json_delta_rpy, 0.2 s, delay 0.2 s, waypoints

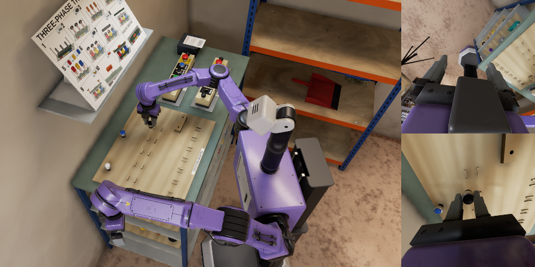R 474 -426 96, 1 0 -100, -90 43 -1, 28. L 564 160 320, 0 0 -100, 0 -100 0, 94. Base. Camera 389 601 1397, -9 -58 -81, -99 11 3

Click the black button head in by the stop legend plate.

{"right": {"position": {"x": -111.8, "y": -98.0, "z": 20.0}, "rotation": {"roll": 0.0, "pitch": 0.6, "yaw": 0.0}, "grip": 0.19}, "left": {"position": {"x": -0.2, "y": 0.2, "z": 0.1}}}
